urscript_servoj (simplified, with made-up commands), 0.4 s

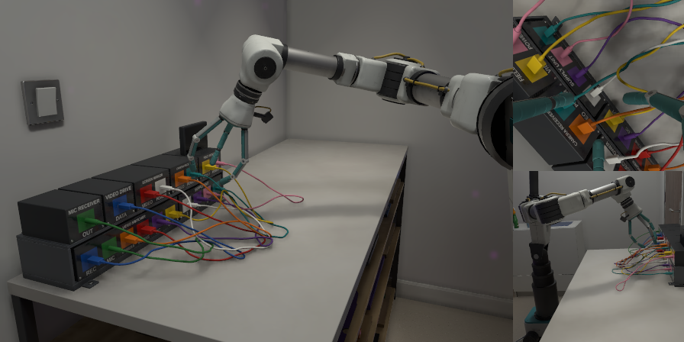R joints 108 62 -87 98 -104 79 105, 676 -313 144, 49 -5 -87, -31 92 -23, 72, tips 0 -42 199, 36 21 199, -37 21 199. Torso joints 246. Base. Camera 199 548 393, 37 -89 -25, -93 -38 -1
servoj([1.8873, 1.0891, -1.5269, 1.7138, -1.8099, 1.3706, 1.8319])
rq_move(150)
set_thumb([0.000, -0.042, 0.199])
set_index([0.036, 0.021, 0.199])
set_middle([-0.037, 0.021, 0.199])
set_torso([0.246])
set_base([0.000, 0.000, 0.0000])

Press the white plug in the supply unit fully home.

servoj([1.8391, 1.0928, -1.5415, 1.7200, -1.8448, 1.3317, 1.8603])
rq_move(155)
set_thumb([0.000, -0.039, 0.199])
set_index([0.034, 0.020, 0.199])
set_middle([-0.035, 0.020, 0.199])
